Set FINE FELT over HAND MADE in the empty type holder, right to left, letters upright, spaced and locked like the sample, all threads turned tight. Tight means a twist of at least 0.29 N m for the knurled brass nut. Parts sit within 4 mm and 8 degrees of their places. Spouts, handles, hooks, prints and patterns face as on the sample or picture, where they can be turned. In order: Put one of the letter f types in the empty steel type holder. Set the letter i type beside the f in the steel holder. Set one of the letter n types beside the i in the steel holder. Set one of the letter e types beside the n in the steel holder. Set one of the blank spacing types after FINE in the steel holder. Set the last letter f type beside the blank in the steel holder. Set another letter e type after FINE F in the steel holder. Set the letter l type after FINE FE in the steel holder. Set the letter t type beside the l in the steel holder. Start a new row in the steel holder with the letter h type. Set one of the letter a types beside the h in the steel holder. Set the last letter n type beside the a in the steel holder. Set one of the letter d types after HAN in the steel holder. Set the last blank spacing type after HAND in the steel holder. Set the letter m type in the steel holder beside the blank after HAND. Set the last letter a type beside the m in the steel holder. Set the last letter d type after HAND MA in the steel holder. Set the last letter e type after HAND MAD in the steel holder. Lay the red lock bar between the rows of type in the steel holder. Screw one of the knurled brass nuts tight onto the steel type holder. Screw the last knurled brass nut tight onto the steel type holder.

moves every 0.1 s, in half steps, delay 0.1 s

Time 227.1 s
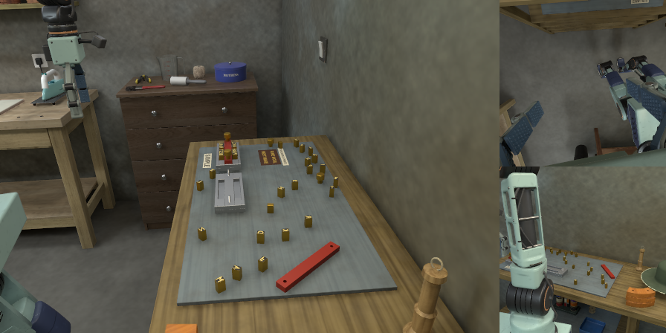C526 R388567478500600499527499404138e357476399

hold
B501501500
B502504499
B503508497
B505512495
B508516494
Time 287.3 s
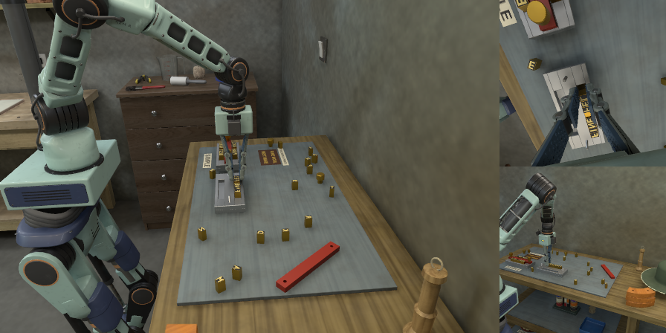C526 R486614475499600501600501507015e423499434

hold
R499504497500500500513
hold
R500502500
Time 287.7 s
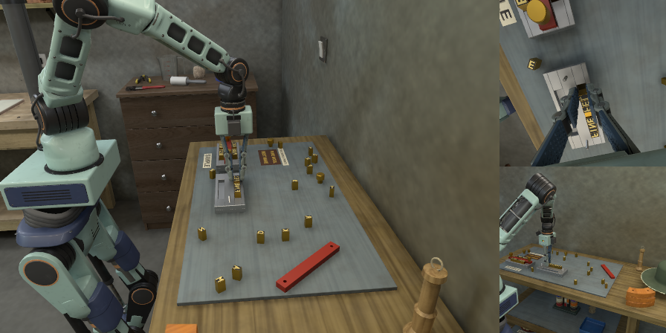C526 R486614475499600501600501507026e423500433

hold
R500492500
R500480500
R504466500498498499500
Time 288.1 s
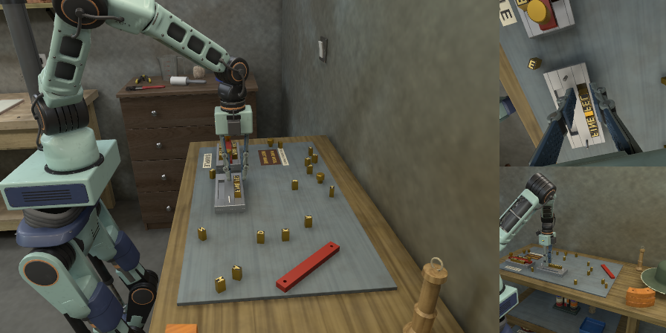C526 R486613475499600501600501507028e423499433

R514456497498492499500
R538462491498478499500
R570478484496458499500e540538485
R600492480494440498500e563560486
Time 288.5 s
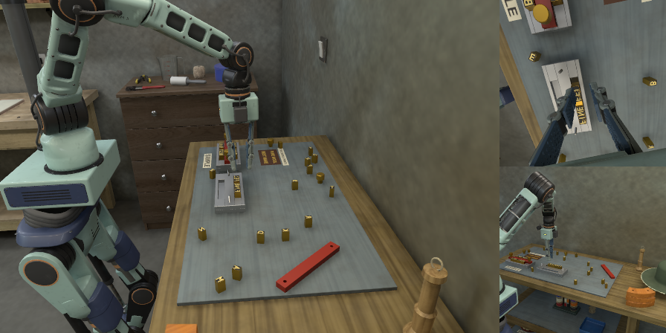C526 R494604473500600498597500525028e425501433

R618498477493430497500e573570494
R625500475491426495500
R628502472492422493500
R626506473495422492500
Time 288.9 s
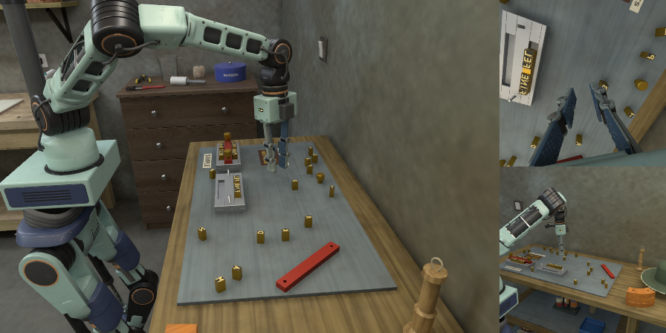C526 R521604467504600495569501573028e441517433

R625510475495424490500
R609516477495436490500
R584522483497450492500
R553522490498468493500
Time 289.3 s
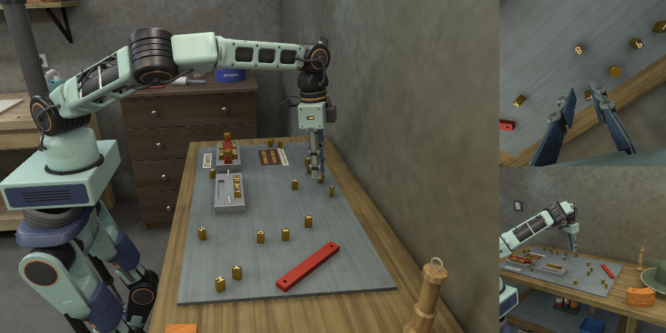C526 R542607462510599496531500595028e451529437

R526518495
R507510498500496496500
hold
hold
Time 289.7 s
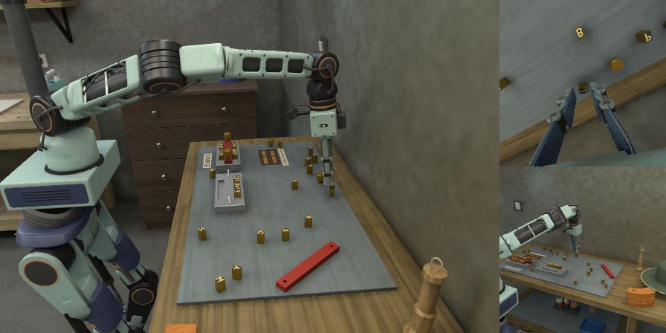C526 R547611461512599497520500598028e454534439

hold
R502510501500502500500e503510497
R502520501500504500500e507514498
R502526501e503512497
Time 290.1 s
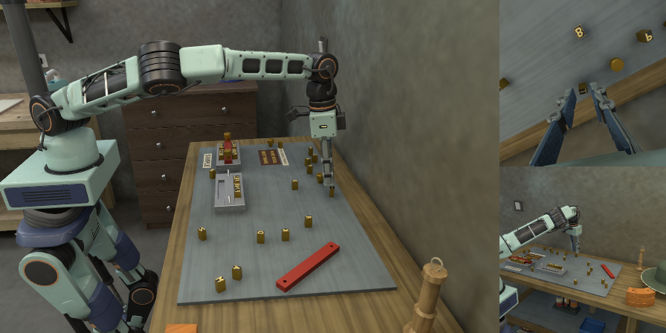C526 R547612461513599497521500598028e454535439

R499522502e503510497
R498516499
R501512498
hold
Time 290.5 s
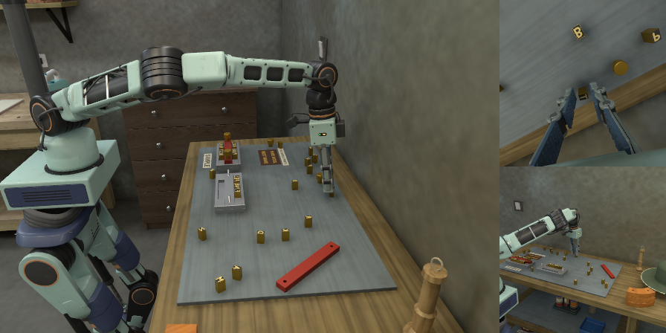C526 R547617461513599497522500598028e455537438

R500502500
hold
R500500500
R500500500500500500481
hold
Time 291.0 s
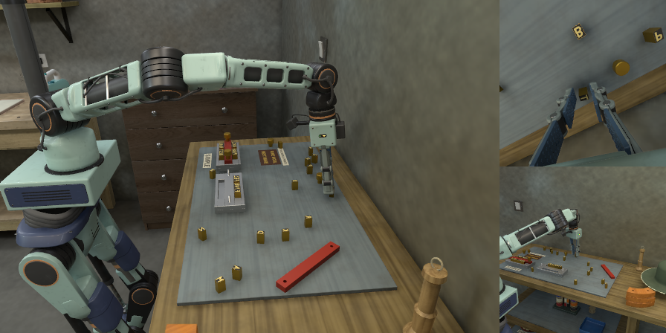C526 R547617461513599497522500598028e455538438

hold
hold
hold
hold
